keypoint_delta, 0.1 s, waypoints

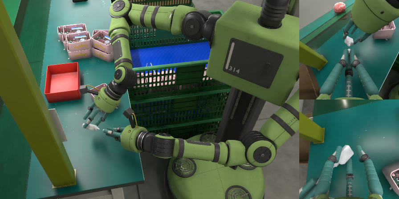R -225 791 620, -62 73 -28, -55 -15 82, 42. L -145 767 559, -81 34 48, 45 -17 88, 5. Camera 867, 0 73 68, 100 0 0

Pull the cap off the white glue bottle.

R500500500498499504503500497 L501500500497501495501499505
